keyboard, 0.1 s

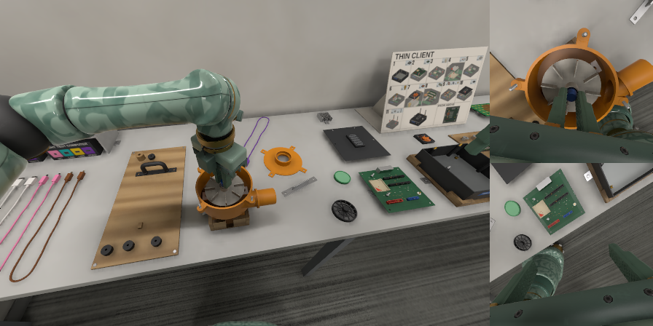R 490 233 241, 0 100 -1, 99 0 -17, 110. L -52 353 264, 1 100 0, 78 0 -62, 15. Base. Head 0 48. Camera 1291, 0 74 67, 100 0 0

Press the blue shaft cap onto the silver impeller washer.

R> a5 f3 w2 L> r3 x15
